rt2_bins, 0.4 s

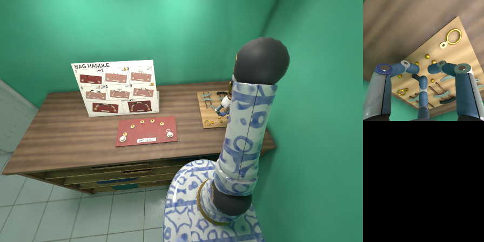R 458 -149 68, 0 -2 -100, 94 34 -1, 20, tips 0 -18 132, 16 9 132, -16 9 132. Base. Head -6 56. Camera 11 144 711, 56 -6 -82, -10 -99 0

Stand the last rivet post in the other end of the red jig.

0 123 52 128 127 127 148 219 128 128 128 128 128 128 128 128 128 128 128 128 128 128
